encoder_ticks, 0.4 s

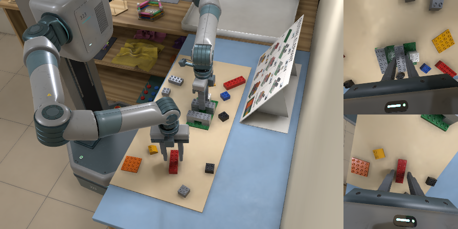R joints 94 49 -107 99 -89 76 -62, 614 -318 50, 0 0 -100, 93 37 0, 46. L joints 87 10 -96 85 88 -83 -98, 617 -33 53, 0 0 -100, -11 99 0, 30. Torso joints 644. Camera 1011 -942 1142, -34 56 -76, 90 43 -8
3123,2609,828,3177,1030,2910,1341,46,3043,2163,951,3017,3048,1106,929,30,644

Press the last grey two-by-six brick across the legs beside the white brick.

3122,2607,829,3172,1032,2910,1338,46,3036,2162,949,3011,3043,1109,924,0,643
